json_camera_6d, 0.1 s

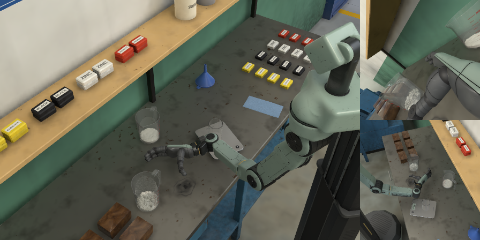R -76 214 1845, -51 71 -48, -85 -35 39, 115, tips 20 -44 126, 27 156 126, 5 156 127, -16 156 123. Camera 1539, -3 -71 -70
{"arm": {"position": [-0.076, 0.214, 1.845], "rotation": [-0.109, -0.609, -0.785, -0.855, -0.346, 0.387], "gripper": 0.115, "thumb": [0.020, -0.044, 0.126], "index": [0.027, 0.156, 0.126], "middle": [0.005, 0.156, 0.127], "ring": [-0.016, 0.156, 0.123]}}

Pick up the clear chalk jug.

{"arm": {"position": [-0.077, 0.216, 1.843], "rotation": [-0.112, -0.608, -0.786, -0.854, -0.345, 0.388], "gripper": 0.115, "thumb": [0.020, -0.042, 0.127], "index": [0.027, 0.153, 0.128], "middle": [0.005, 0.154, 0.129], "ring": [-0.016, 0.154, 0.125]}}
